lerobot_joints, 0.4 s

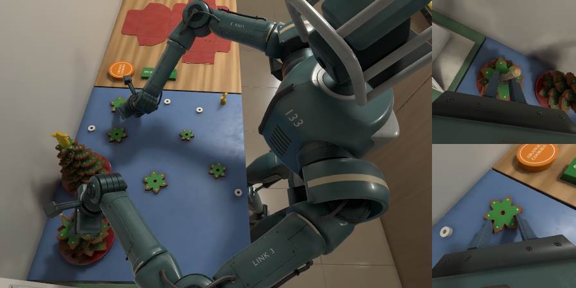R joints 91 26 -126 83 -133 70 120, 607 -259 17, 54 -47 -70, -66 -75 0, 51. L joints 91 38 -102 90 -125 67 76, 622 216 112, 56 15 -81, 24 -97 -1, 22. Torso joints 368. Base. Camera 308 422 829, -5 -55 -84, -100 -1 6
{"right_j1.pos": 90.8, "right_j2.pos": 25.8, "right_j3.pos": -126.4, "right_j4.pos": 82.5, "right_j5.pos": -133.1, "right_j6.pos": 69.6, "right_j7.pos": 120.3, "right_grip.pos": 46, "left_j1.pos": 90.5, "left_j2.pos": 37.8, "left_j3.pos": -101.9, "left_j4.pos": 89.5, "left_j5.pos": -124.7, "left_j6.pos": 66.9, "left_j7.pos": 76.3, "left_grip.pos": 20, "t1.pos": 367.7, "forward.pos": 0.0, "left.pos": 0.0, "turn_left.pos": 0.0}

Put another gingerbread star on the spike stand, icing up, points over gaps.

{"right_j1.pos": 90.7, "right_j2.pos": 25.8, "right_j3.pos": -126.4, "right_j4.pos": 82.4, "right_j5.pos": -133.1, "right_j6.pos": 69.5, "right_j7.pos": 120.4, "right_grip.pos": 37, "left_j1.pos": 90.6, "left_j2.pos": 37.8, "left_j3.pos": -101.9, "left_j4.pos": 89.6, "left_j5.pos": -124.7, "left_j6.pos": 66.9, "left_j7.pos": 76.3, "left_grip.pos": 32, "t1.pos": 367.7, "forward.pos": -0.2, "left.pos": -0.1, "turn_left.pos": 0.0}
